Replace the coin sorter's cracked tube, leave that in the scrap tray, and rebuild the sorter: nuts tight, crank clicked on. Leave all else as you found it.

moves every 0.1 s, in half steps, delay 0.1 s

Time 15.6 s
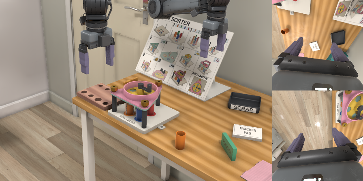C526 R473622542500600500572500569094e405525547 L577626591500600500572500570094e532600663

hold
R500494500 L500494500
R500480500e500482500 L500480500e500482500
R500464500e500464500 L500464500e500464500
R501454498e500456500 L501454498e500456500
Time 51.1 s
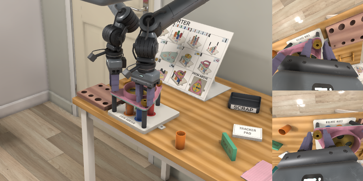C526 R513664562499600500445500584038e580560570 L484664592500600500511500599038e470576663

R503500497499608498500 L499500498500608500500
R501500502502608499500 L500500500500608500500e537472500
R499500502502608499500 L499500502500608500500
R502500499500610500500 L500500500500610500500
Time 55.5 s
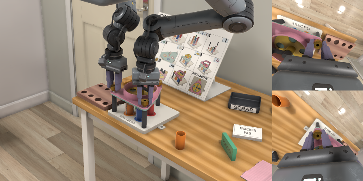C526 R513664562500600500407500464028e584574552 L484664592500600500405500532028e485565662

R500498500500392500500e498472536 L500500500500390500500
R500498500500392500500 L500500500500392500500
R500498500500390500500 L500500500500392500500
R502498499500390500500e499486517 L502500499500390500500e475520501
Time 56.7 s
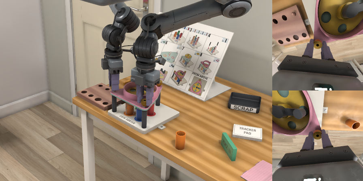C526 R513664562500600500597500474028e583568561 L484664592500600500557500418028e470577663

R501498502500392500500e500498500 L502500501500390500500e502500499
R501498502500390500500e500494506 L501500502500390500500e508496500
R501498502500390500500e500496506 L501500502500392500500e500500500
R501498502500392500500e501500498 L501500502500392500500e502498499
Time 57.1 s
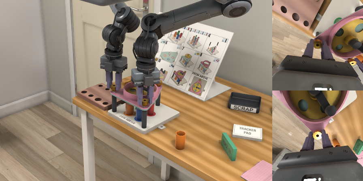C526 R513664562500600500589500545028e583567562 L484664592500600500598500478028e471576663

R501498502500390500500e501498502 L501500502500390500500e496502499
R501498502500390500500e499500498 L501500502500390500500e500498500
R501498502500392500500e499500498 L501500502500392500500e496502499
R501498502500392500500e499500502 L501500502500392500500e502498499
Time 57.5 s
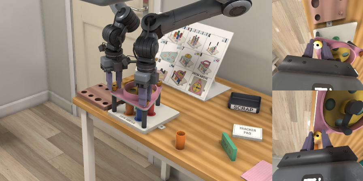C526 R513664562500600500516500599028e584567561 L484664592500600500575500566028e470576663

R500498500500390500500 L499500502500390500500e498500501
R500498500500390500500 L500500500500392500500e500500500
R498500501500396500500 L498500501500396500500e496504499
R500500500500416500500 L500500500500414500500
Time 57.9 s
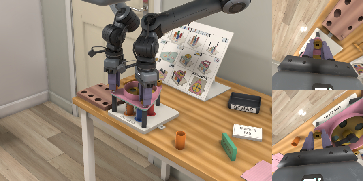C526 R513664562500600500438500579028e582562567 L484664592500600500503500600028e470577663

R500500500500434500500 L500500500500432500500
R498500501500440500500e478466541 L500500500500440500500
R500498500500452500500e464446562 L500498500500454500500e474516495
R500494500498476501500 L500494500500478500500e471520494
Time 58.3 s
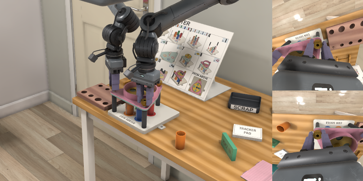C526 R513664562500600501410500543028e576554577 L484664592500600500459500591028e465580662

R500494500 L498494501500494500500e477518494
hold
hold
hold
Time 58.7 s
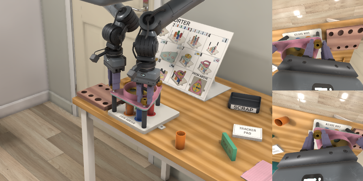C526 R513663562500600500409500541028e576553578 L484663592500600500456500590028e462582662

R500492500500506500500 L500492500500506500500
R502482499500514500500 L501484502500512500500e516488504
R508476498500524500500 L499478513500522500500e521474515
R514476498500530500500 L500476529500528500500e499472525
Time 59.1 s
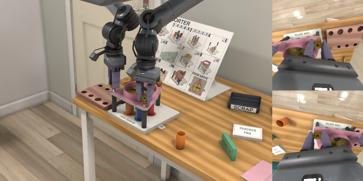C526 R514660562500600500412500548028e578551577 L484661593500600500462500593028e465580663

R526486497500534500500 L500486558500530500500e456466544
R538498494500536500500 L497500586500530500500
R542504492500538500500 L497506601500530500500
R543504492500538500500e550506436 L498510602500530500500
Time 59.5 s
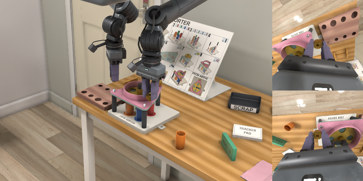C526 R520658561500600500428500569028e586549570 L483659608500600500484500599028e451570674

R543504492500536500500e550516421 L498516602500532500500
R543504490500536500500e549516416 L498528594500532500500
R543504492502536499500e541514416 L497556569500532500500
R543504490500536500500e535506424 L499580540500532500500
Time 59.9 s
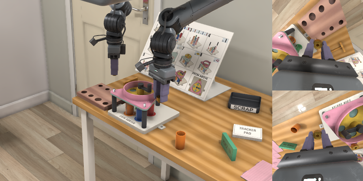C526 R530659559499600500451500587028e597552552 L483664629500600500508500600028e437563680

R545504489500536500500e531506418 L500582515500526500500
R543504492500536500500e525506420 L501570504501518498500
R541510490500536500500 L500548500501512498500
R536520494500536500500 L498528499500508500500
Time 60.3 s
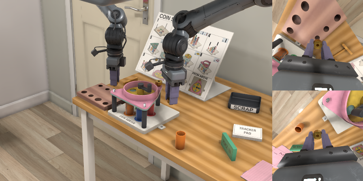C526 R539660557500600500477500597028e603553535 L482681632500600500525500597028e438568677

R526540495500536500500 L500512500
R515560496500536500500 L500502500
R506576498502536499500
R502586501502536499500
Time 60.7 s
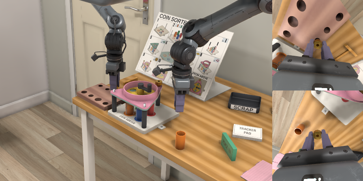C526 R544671556500600500505500600028e602560529 L482683632500600500528500596028e439569676

R500580500500530500500
R500564500500524500500
R501542502502514499500
R501526502502506499500
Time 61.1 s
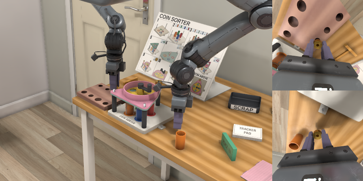C526 R545687556500600500526500596028e597569528 L482683632500600500528500596028e439569676

R500518500
R499514498
R500508500
hold
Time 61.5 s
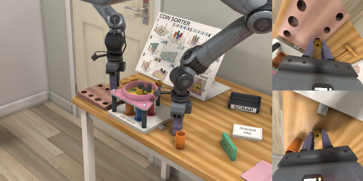C526 R545691556500600501528499596028e596570529 L482683632500600500528500596028e439569676

hold
hold
L500508500
L502514499
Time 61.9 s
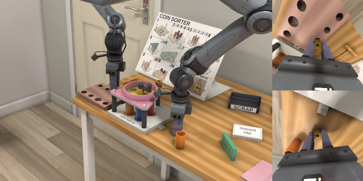C526 R545691556500600501528499596028e596570529 L483684632500600500528500596028e439569676

L501516498
L501516498
L500516500
R500500500498500501512 L500514500500500500512
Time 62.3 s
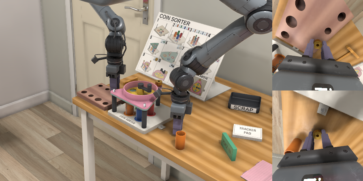C526 R545691556500600501528499596028e596570529 L483687632500600500528500596028e440571675

hold
R498500501500500500500 L500502500
hold
R500500500
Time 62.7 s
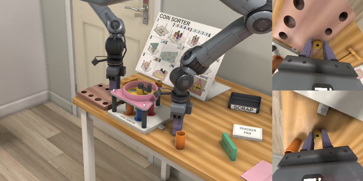C526 R544691556500600500528500596040e596571529 L483689632500600500527500596040e440572675

hold
hold
hold
R500488500 L500492500
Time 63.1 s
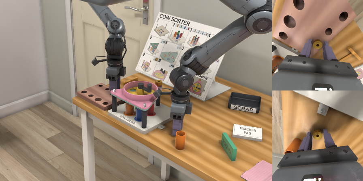C526 R545691556500600500528500596040e596570529 L483689632500600500527500596040e440572675

R500476500500504500500 L500484500e502488506
R500462500500522500500 L500470500e499482511
R500450500500544500500 L500458500498498501486e491478513
R499444498500570500500 L498456492487494504500e487476514
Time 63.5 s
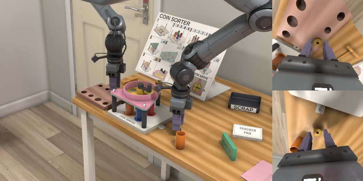C526 R545683556500600500544500590040e598567525 L483682632500600500527501596040e439568677

R500444500500592500500 L496462485475492507500
R500446500500602500500 L494472479469488507500
R500448500500604500500e504496470 L493480477465486508500
R498448499498604501500 L493484477462486506500
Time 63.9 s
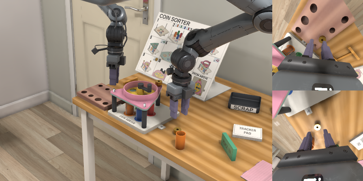C526 R544671556500600500593500536040e600566516 L481676628495597477518523596026e435564679

R501446502500604500500 L496482478462486506500
R499450504500604500500 L493482477462488505500
R498456509498604501500 L495482476462488505500
R493468525498606501500 L494480479462486505500
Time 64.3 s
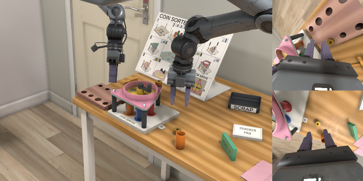C526 R544659557500600500591500459040e600566513 L480672623495586450507551586026e431564679

R488480539499604498500e495510547 L498480478463486502500
R483490551500604500500e500490581 L496480478463486500500
R481498559500604500500e502478601 L498482480463486500500
R483500565500606500500e492484596 L504488478462484498500
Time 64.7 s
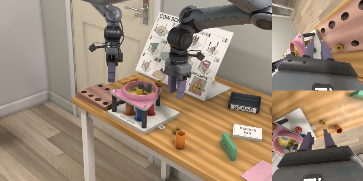C526 R541657568500600500534500406040e599565528 L480667618502568427498573568026e428565678

R481500564498606501500e486490583 L507496475464484498500
R480502562498604501500e482492576 L509502473463484496500
R481502566500604500500e477498567 L512504476463484496500
R481502566500604500500e477494565 L512504476465484495500
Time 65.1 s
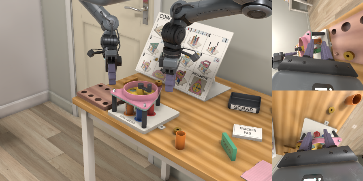C526 R537657582500600500456500410040e595563545 L482667612513545412493589544026e428571674

R481502564500604500500e474494561 L514504475465482493500
R481500564500604500500e473492558 L512504476464482491500
R480500562500604500500e470492556 L510504476464484491500
R483500563500602500500e470496548 L513504480466484491500
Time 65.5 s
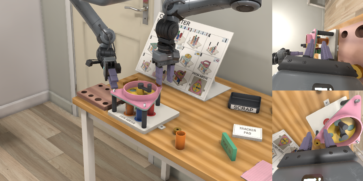C526 R532657598500600500402500478040e589561559 L485668607528515405495599514026e431581667

R483502559500594500500e470510533 L512504482472486489500
R485502544502570499500e474516520 L506504486479490493500
R491500526502544499500e484512511 L504502491486494496500
R497500511500522500500
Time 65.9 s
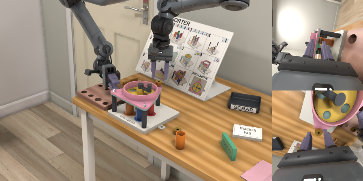C526 R529658606500600500403500523040e584564564 L486669604535501406500600501026e435588661

hold
hold
hold
R500506500500508500497
R501516502500516500500
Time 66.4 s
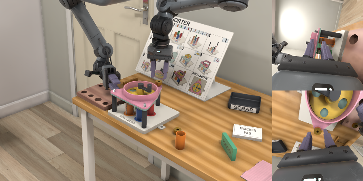C526 R529658606500600500404500527040e583564564 L486669604535500406500600500026e435588661

R500524500500526500500
R500528500500532500500
R500526500500526500500
R500520500500520500500
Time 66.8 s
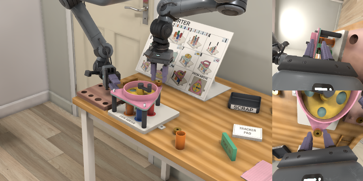C526 R529663607500600500411500546037e581569562 L486669604535500406500600500026e435588661

R500510500
hold
hold
R500500500500500500463
hold
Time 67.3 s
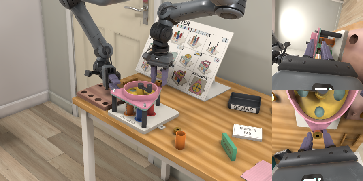C526 R529665607500600500414500551037e581570562 L486669604535500406500600500026e435588661

hold
hold
hold
hold
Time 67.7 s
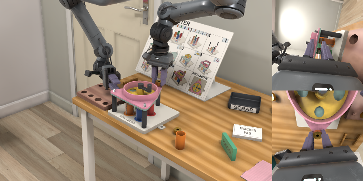C526 R529665607500600500414500551028e581570562 L486669604535500406500600500026e435588661

R499500498500492500500
R500500500500456500500
R500500500500414500500e505470519
R500500500500396500500
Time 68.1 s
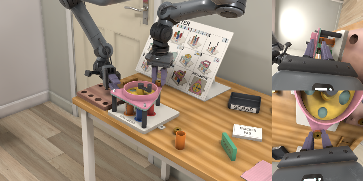C526 R529665607500600500400500510028e581567564 L486669604535500406500600500026e435588661

R499500498500392500500
R500500500500394500500e501464527
R500500500500394500500
R502500499500394500500
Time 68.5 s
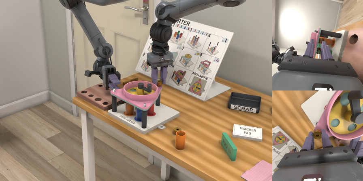C526 R529665607500600500418500442028e581559570 L486669604535500406500600500026e435588661

R502500499500394500500e497462526
R502500499500394500500
R502500499500394500500e491460527
R502500499500394500500
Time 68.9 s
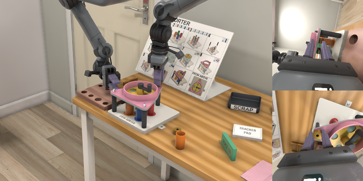C526 R529665607500600500486500401028e580551576 L486669604535500406500600500026e435588661

R502500499500394500500e494478514
R502500501500394500500e501494502
R502500501500394500500e500498500
R502500501500394500500e500498500
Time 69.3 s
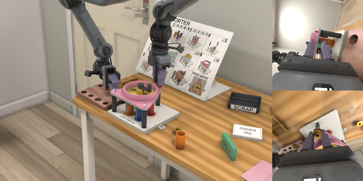C526 R529665606500600500562500422028e579548578 L486669604535500406500600500026e435588661

R502500501500394500500e500500500
R502500501500394500500e500498500
R501498502500392500500e500500500
R501498502500394500500e501504498
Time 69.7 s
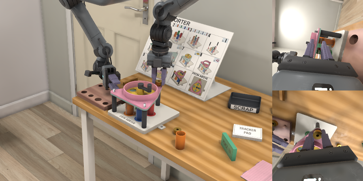C526 R529665606500600500600500493028e579548578 L486669604535500406500600500026e435588661

R501498502500394500500e499498502
R501498502500394500500e497494505
R501498502500394500500e498500501
R499498502500394500500e499504498
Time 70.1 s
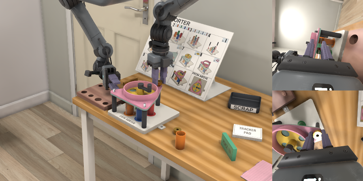C526 R529665606500600500574500567028e579548578 L486669604535500406500600500026e435588661

R499498502500394500500e495496505
R499498502500392500500e497496505
R499498502500392500500e500502500
R498498501500394500500e497498503
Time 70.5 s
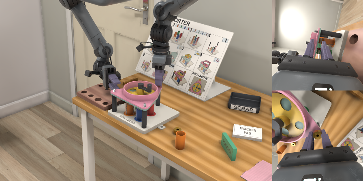C526 R529665607500600500501500600028e579548578 L486669604535500406500600500026e435588661

R498498501500394500500
R498498501500394500500
R498498501500402500510e467450538
R498498501500440500500e471458531
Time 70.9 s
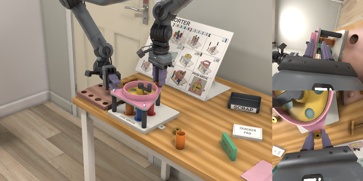C526 R529665607500600500430500571028e574540584 L487669604535500406500600500026e435588661

R500500500500480500500
hold
hold
hold
hold
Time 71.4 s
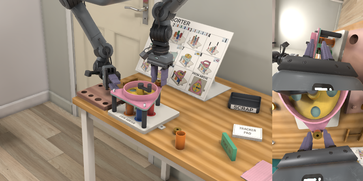C526 R529665607500600500424500565038e573538585 L486669604535500406500600500026e435588661

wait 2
R500500500500546500500
R500500500500594500500
R499500498500608500500
R500500500500608500500
